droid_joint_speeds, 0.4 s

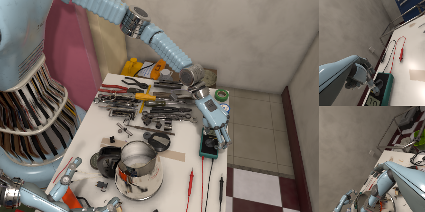R joints -10 26 38 124 85 -48 60, 487 -344 237, 44 89 -6, 79 -42 -44, 108, tips 16 23 126, 25 155 127, 7 155 127, -11 156 122, -28 156 103. L joints 79 28 -60 49 78 -25 -19, 781 -29 63, 2 -1 -100, -72 69 -3, 53, tips 17 -54 128, 26 -124 127, 7 -124 127, -9 -63 68, -21 -61 59. Torso joints 112. Camera 691 -559 815, -13 64 -75, 98 20 0

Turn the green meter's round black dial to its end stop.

[0.00, 0.00, 0.00, 0.00, 0.00, 0.00, 0.00, 0.00, 0.000, 0.000, 0.000, 0.000, 0.000, 0.000, 0.000, 0.000, 0.000, 0.000, 0.000, 0.000, 0.000, 0.000, 0.000, -0.40, 0.27, 0.30, 1.00, -1.89, -0.09, 1.86, 0.52, 0.000, 0.000, 0.000, 0.000, 0.000, 0.000, 0.000, 0.000, 0.000, 0.000, 0.001, 0.006, 0.001, 0.001, 0.006, 0.000]
